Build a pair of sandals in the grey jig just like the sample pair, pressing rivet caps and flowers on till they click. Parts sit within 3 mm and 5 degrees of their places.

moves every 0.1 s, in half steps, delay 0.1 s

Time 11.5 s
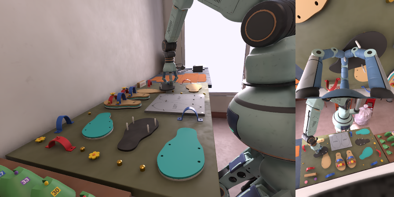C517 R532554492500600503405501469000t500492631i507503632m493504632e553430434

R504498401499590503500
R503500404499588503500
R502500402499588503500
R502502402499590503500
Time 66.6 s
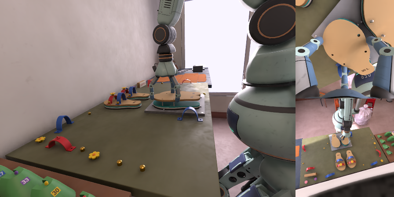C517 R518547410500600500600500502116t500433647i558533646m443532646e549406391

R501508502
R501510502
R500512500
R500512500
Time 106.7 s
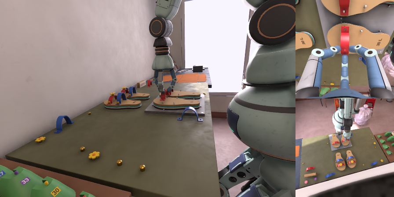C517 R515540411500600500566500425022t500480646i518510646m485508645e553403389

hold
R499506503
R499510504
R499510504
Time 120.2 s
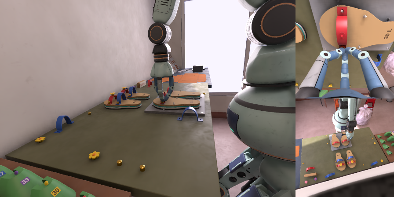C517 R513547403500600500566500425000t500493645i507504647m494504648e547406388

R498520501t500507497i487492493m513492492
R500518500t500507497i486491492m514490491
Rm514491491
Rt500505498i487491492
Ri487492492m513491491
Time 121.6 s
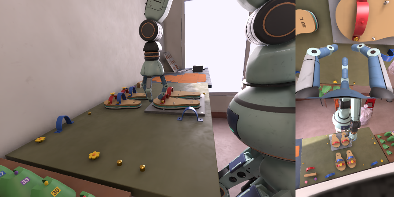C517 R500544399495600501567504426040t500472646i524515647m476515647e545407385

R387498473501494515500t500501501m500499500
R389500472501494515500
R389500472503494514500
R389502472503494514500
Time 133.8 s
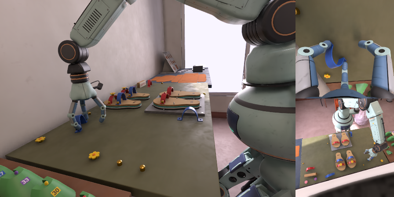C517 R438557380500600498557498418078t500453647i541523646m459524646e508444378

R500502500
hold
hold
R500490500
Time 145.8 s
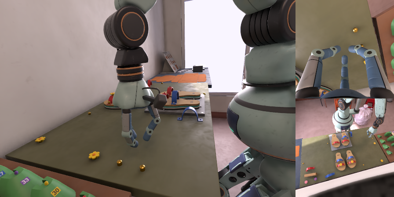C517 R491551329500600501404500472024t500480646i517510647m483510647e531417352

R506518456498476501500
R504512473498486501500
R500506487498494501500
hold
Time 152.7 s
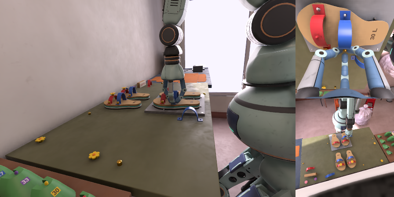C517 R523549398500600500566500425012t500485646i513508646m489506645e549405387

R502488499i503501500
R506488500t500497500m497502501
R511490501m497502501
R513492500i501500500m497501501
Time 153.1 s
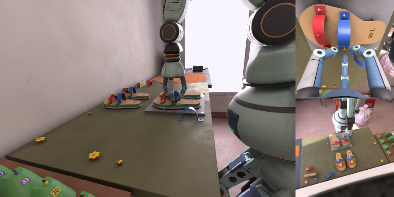C517 R524546398500600500566500425019t500481646i516509646m486508645e553403386

Ri501501500m497501501
hold
hold
Rt500504500i497498500m503498500
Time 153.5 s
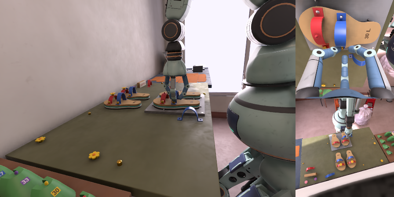C517 R525546398500600500566500425022t500481646i517510646m483509646e554402385

hold
Rt500504500m504498500
Rt500504500i496498500m504498500
Rt500504500i497498500m504498500
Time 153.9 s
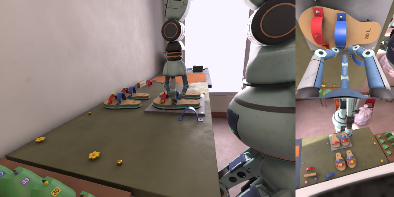C517 R525546398500600500566500425015t500485646i514508646m487508646e554402385

Rt500504500i496498500m504498500
Rt500504500i496498500m504498500
Rt500504500i496498500m504498500
Rt500504500i496498500m504498500
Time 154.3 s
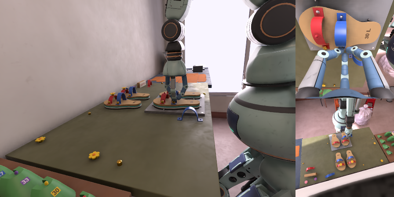C517 R525546398500600500566500425004t500491646i509506646m491505647e554402385

Rt500504500i496497500m504498500
Rt500504500i496497500m504497500
Rt500502499i498498498m503498498
R500504500t500505498i494496497m506496497
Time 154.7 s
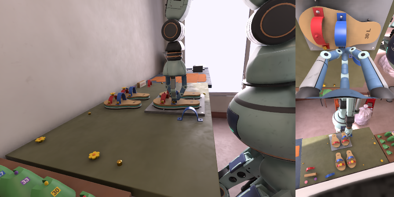C517 R525546398500600500566500425000t500493647i507504647m493504648e554402385

R498512501499502498500m507496496
R498516501m506496497
R499520503500500500500t500505498i493495496m508495496
R499520503t500508496i489492493m512492493
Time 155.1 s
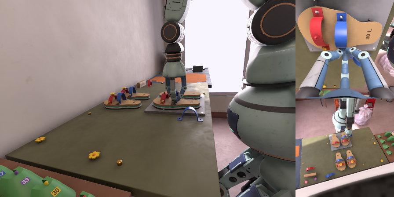C517 R525547399500600500565500424000t500497645i507506648m494506648e552403386

Ri488491492m513491492
Ri488491492
R501518497t500505497m512491492
Ri489491492
R503510497t500502498i491493493m509492493
R504494494t500493501i500498497m500498497
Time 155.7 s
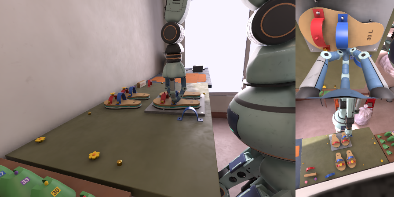C517 R525547399500600500565500424000t500496644i506506647m494506647e552403386

R499484490499504498500t500484502i509504500m490504500
R490478484500510500500t500484501i512508501m487508501
R473478469500524500500i511507501m489507501
R455486448500540500500i506503501
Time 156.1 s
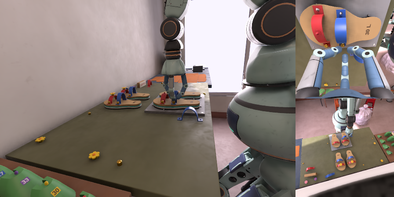C517 R522543395500600500558500418023t500479646i516511647m484511647e555401383

R439496428500552500500t500499500m498501500
R430504412498562501500
R427508404498568501500m500499500
R428512400498570501500
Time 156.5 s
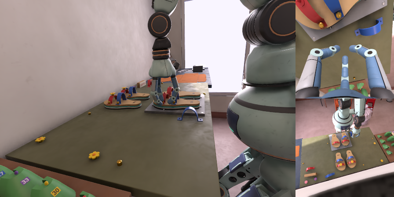C517 R510543380500600501523501403027t500478646i518511647m482512647e550403379

R432516399498570501500t500501501i499499500m501499500
R437520401498570501500
R439522401498570501500
R444522403498570501500
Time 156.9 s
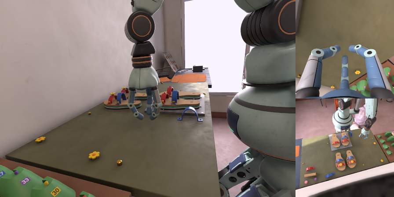C517 R493547355501600501465501406025t500479647i518511647m482511647e536411367

R447522402499570503500
R451522405499570503500
R456520414498566501500
R461518424498558501500
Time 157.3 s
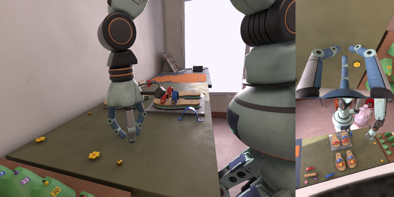C517 R483552335501600501423501436025t500479647i518510647m483511647e528419356

R472516442498546501500
R481514462498530501500
R489510480498516501500
hold
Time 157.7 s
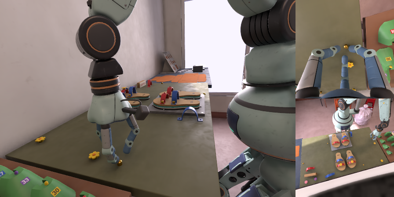C517 R478555325501600500410501457025t500479647i518510647m483511647e524424351

hold
hold
hold
hold
R499504503501502502500
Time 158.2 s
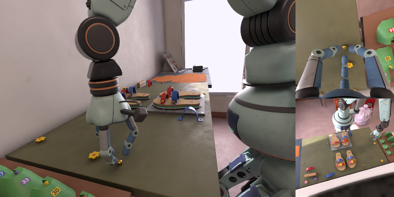C517 R478555325501600500410500457025t500479647i518510647m483511647e524424351

R497508503
R499510503500500500500
R498508501
R500508500
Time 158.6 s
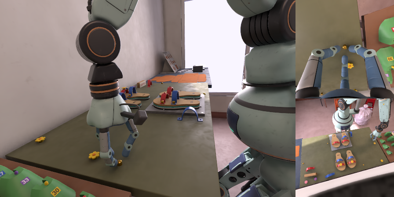C517 R477557326500600500409500458025t500479647i518510647m483511647e523425351

R500510500
R500510500
R500510500
R500510500
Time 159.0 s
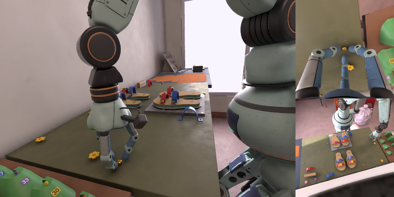C517 R477559326500600500409500458025t500479647i518510647m483511647e522427350

R500508500
R500500500
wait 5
Rt500506500i495497500m505497500
hold
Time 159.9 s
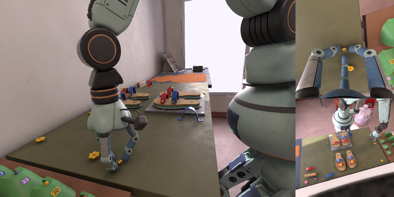C517 R477559326500600500409500458023t500480647i517510647m483510647e522427350

Rt500506500
Rt500504499i495497498m504497498
Rt500501500i499499500m501499500
Rt500501499i499499499
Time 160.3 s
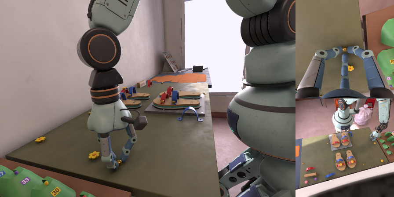C517 R477559326500600500409500458013t500485647i512508647m488507646e522427350

hold
Ri499498499
hold
R500498500
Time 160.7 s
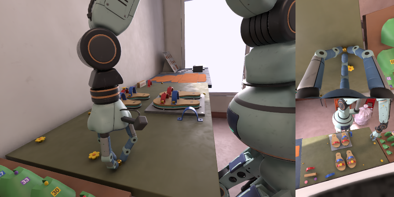C517 R477559326500600500409500458013t500485647i513508647m488507647e522427350

R500492500
R501484502
R501478510500504500500t500502500i498498500
R504474524500512500500
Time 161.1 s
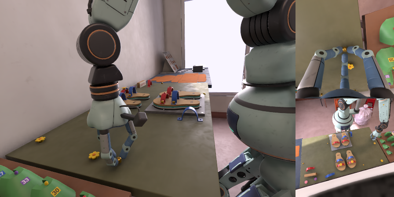C517 R477556327500600500409500459013t500485647i513508647m488507647e524425351

R507470544500520500500i498497500
R507468563500528500500i498497499
R511466581500534500500t500502499
R517464593500540500500i498497498
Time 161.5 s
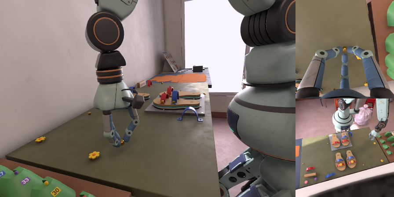C517 R479549340500600500402500478013t500485647i513507648m488507647e529418360

R522464600502540499500
R528464607502540499500i498497498
R535466609499538498500
R543468612499540498500
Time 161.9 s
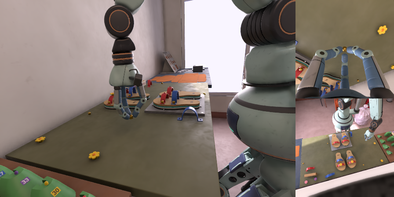C517 R485541363500600499400500509013t500485647i512507647m488507647e538410371

R552470615502540499500
R562472614502538499500t500502498
R573476615502540499500
R582482611502540499500
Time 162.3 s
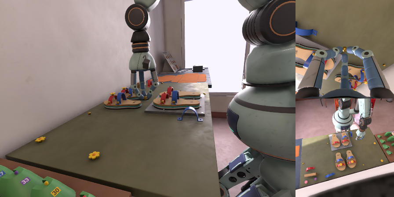C517 R497536385499600499406500535013t500485647i512507647m488507647e547405378

R589490607501538497500t500503499
R593498599503538497500
R594508590503538497500
R590520579502536499500i498497498
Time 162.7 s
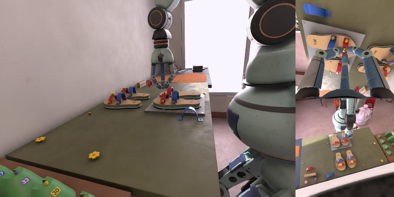C517 R516534408499600499421500561012t500486646i512507647m488507647e558400384

R573534560502528499500
R552546539501520497500
R528550520501510497500
R511544509502504499500t500503500
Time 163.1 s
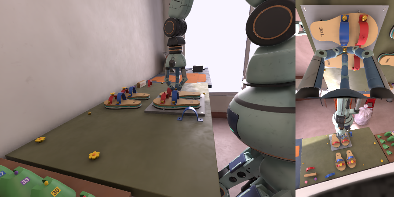C517 R531543419500600499434500576012t500486646i512507646m488507647e557403393

R503524501i498496499
hold
hold
R500500500
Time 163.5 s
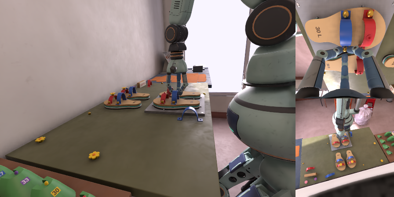C517 R531546419500600500435500576012t500486647i513507647m488507647e555404395

R500502500
R498508501t500503498
R497512499
R497510499
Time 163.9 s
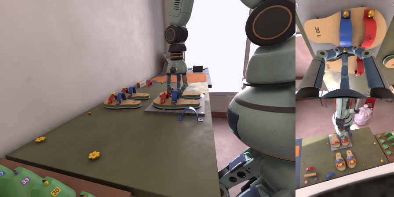C517 R531548419500600500435500576012t500486647i513507647m488507647e553405396

R500508500t500502498
R500508500
R500506500i497497498
hold
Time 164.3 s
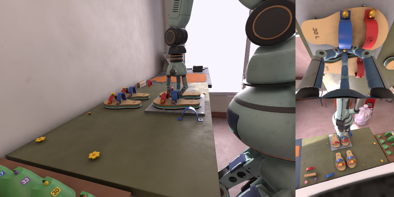C517 R531549419500600500435500576012t500486646i513507647m488507647e552406397

hold
Rt500496500i502500499m495503500
R500498500t500495500i503500499
R500494500t500495500i504500499
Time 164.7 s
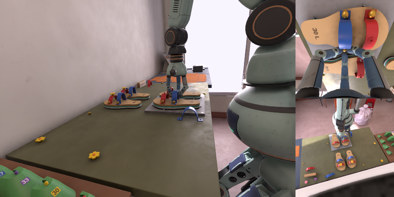C517 R531549419500600500435500576017t500483646i514508646m485509647e552406397

R500490500i504501500m498501500
R498488501t500499501i502502501
R496488499i501502501
R492490501
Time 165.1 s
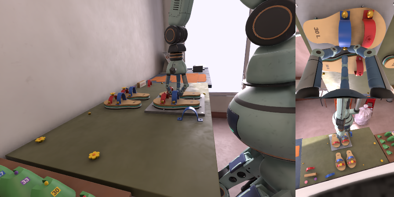C517 R530547419500600500435500576023t500480646i517509646m483510647e554405395

R487494500
hold
hold
R500498500
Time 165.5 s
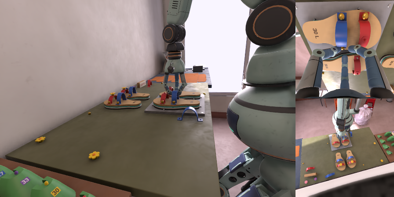C517 R529546419500600500435500576023t500481647i517509646m483510647e554404394

hold
Rt500505500i496498501m505497500
hold
Rt500505500i496498500m505497500
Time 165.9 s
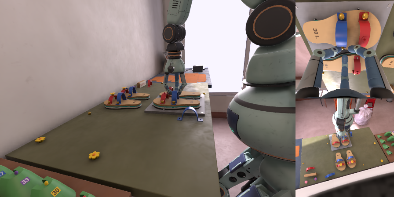C517 R529546419500600500435500576017t500484647i515508647m486508647e554404394

Rt500505500i494497500m505497500
Rt500505500i494497500m505497500
Rt500505500m505497500
Rt500505499i494497499m505497499
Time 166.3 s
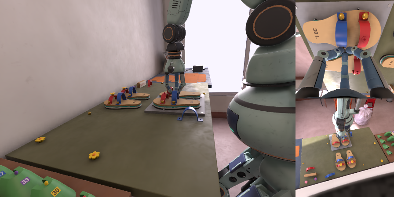C517 R529546419500600500435500576006t500489647i510506647m491506647e554404394

Rt500505500i494497499m505497499
R500502500t500501499i497498498m503498498
R500508500t500504498i495497497m506497497
R501514497t500505498i494496497m506496497
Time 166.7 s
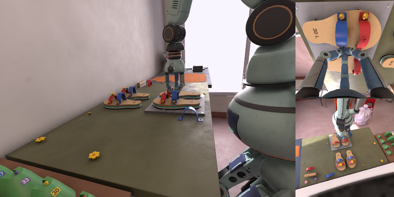C517 R529546419500600500435500576000t500492647i507504647m493504647e554404394

R501516497499500498500i494497497
R501520497t500506498i491494495m509494495
R499522498t500507497i487492492m513491492
Rt500507497m513491492
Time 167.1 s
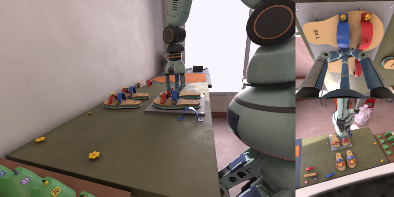C517 R529547419501600500435501576000t500496645i506505647m494505647e553405395

Rt500506497i488492492m512492492
Rt500505497
R496514501
R495502504t500499499i494496495m506496495
R496490508t500490502i505502499m495502499
R501486515t500485501i512507500m488507500
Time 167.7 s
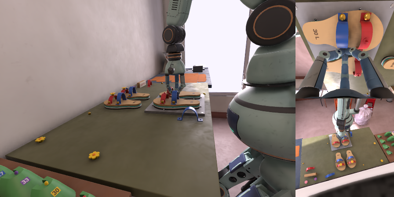C517 R529547419501600500435501576000t500493645i506504646m494504646e553405395

R507484527501504502500t500486501i512508501m488508501
R520488552500508500500t500492501i509505501m491506501
R532490576500510500500m496502501
R548496591502512499500
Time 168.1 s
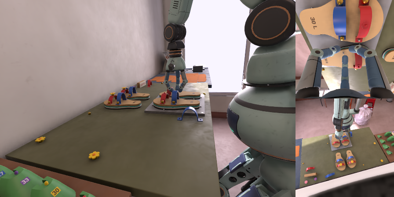C517 R533544430500600499439501579026t500478646i518511647m482511647e557404398

R565504596502514499500
R584514590502514499500t500501500
R595520575502514499500i499499500m501499499
R604524555502514499500
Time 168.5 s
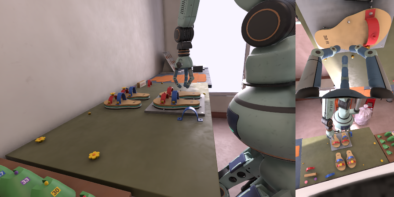C517 R550546449500600500447500585026t500479646i518511647m482511647e562407410

R606528538501514497500
R600528521501514497500
R585528507501512497500
R559526501501508497500
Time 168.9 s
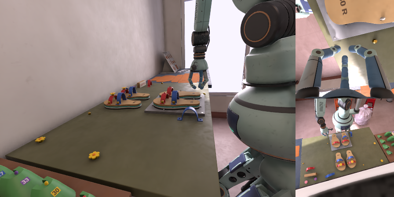C517 R571552455500600500456500590025t500479646i518510647m483510646e569410420

R534520499
R515510499500502500500
R504504499
hold
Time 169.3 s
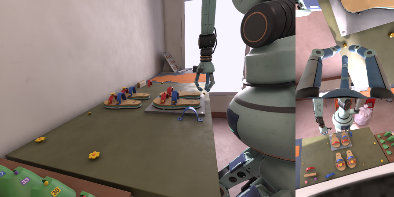C517 R575555455500600500458500591025t500479646i518510647m483510646e571412423

hold
hold
R498504501
R499508503
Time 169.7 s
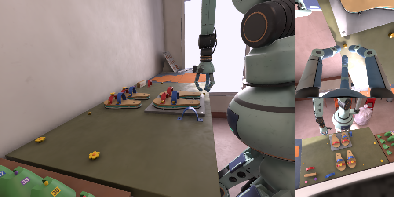C517 R575555455500600500458500591025t500479646i518510647m483510646e571412423

R499510503
R500510500
R500510500
R500510500
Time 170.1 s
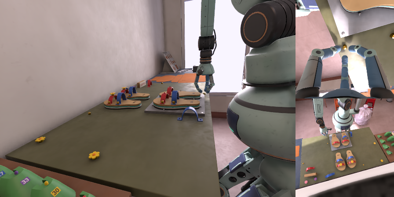C517 R575557455500600500458500591025t500479646i518510647m483510646e571413424

R500510500
R500510500
R500510500
R500510500
